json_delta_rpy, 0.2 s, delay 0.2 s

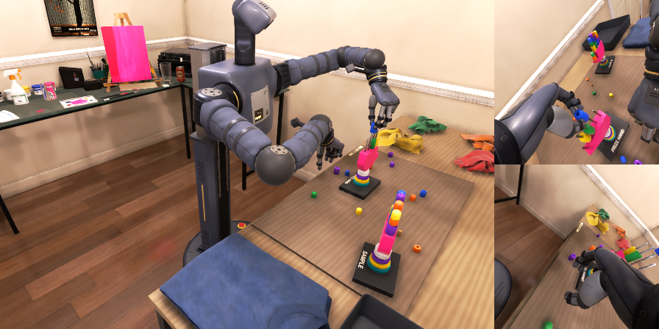R 367 60 894, 1 5 -100, 16 99 5, 52, tips 15 13 124, 24 80 125, 6 80 126, -10 40 66, -22 39 60. L 499 132 1054, 0 -8 -100, -75 66 -6, 15, tips 14 -29 124, 24 -60 126, 6 -59 124, -10 -43 56, -22 -42 51. Base. Camera 627 -922 1458, -45 73 -51, 85 53 1

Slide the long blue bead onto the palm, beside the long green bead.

{"left": {"position": {"x": -0.8, "y": -1.0, "z": -11.7}, "grip": 0.00, "thumb": {"thumb_x": 0.8, "thumb_y": -0.9, "thumb_z": -0.9}}}
